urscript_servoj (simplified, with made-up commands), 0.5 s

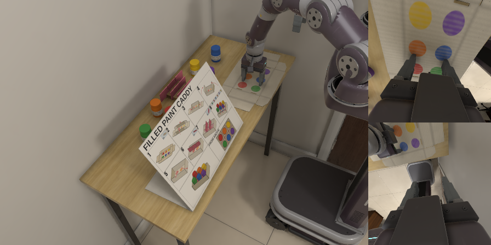R joints -1 6 25 126 0 24 1, 325 -188 241, 0 0 -100, 0 -100 0, 62. L joints -31 67 16 73 1 24 -57, 446 -47 14, 0 -1 -100, -100 -6 0, 68. Torso joints 779. Base. Camera 59 952 969, 41 -51 -75, -84 -53 -10
right: servoj([-0.0132, 0.1000, 0.4322, 2.2022, -0.0023, 0.4112, 0.0151])
right: rq_move(87)
left: servoj([-0.5422, 1.1665, 0.2778, 1.2760, 0.0202, 0.4154, -0.9915])
left: rq_move(70)
set_torso([0.779])
set_base([0.000, 0.000, 0.0000])

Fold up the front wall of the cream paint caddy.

right: servoj([-0.0161, 0.0996, 0.4294, 2.2004, -0.0043, 0.4169, 0.0197])
left: servoj([-0.4487, 1.1338, 0.3208, 1.3340, 0.0118, 0.3497, -1.0803])
left: rq_move(71)
set_base([0.000, 0.000, 0.0005])
